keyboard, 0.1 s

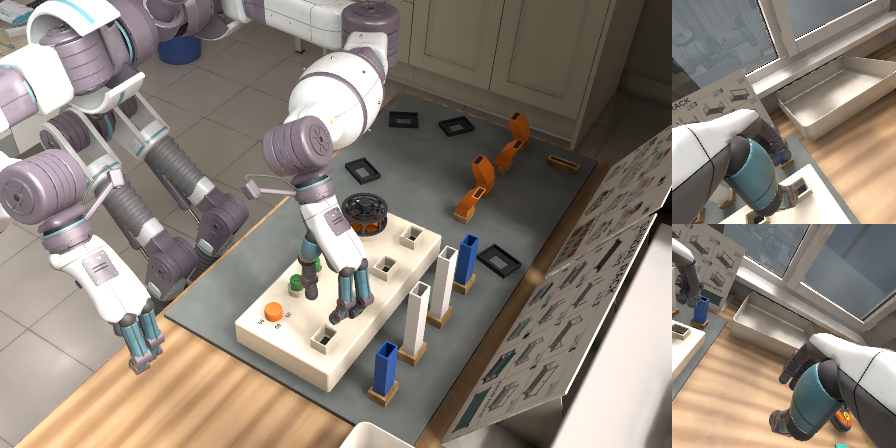R -279 841 665, -1 100 0, 67 0 -75, 45, tips 22 26 153, 30 90 155, 6 91 155. L -4 901 794, -12 98 -12, -75 -1 66, 41, tips 21 -27 153, 34 -88 155, 8 -89 154. Base. Camera 1077, 1 68 73, 100 -1 0

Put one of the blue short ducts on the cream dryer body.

L> d18 s11 k1 q1 j1
